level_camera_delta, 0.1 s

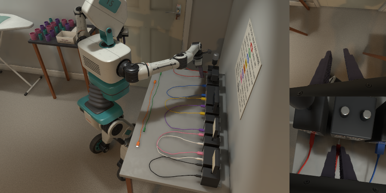R 423 1109 1439, 28 96 -7, -22 0 -98, 9. L -208 989 1710, 0 96 30, 100 0 0, 30. Base. Camera 1159, -1 68 74, 100 2 0

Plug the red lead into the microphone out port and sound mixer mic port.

R507500499500500500491 L500500500 B500500500
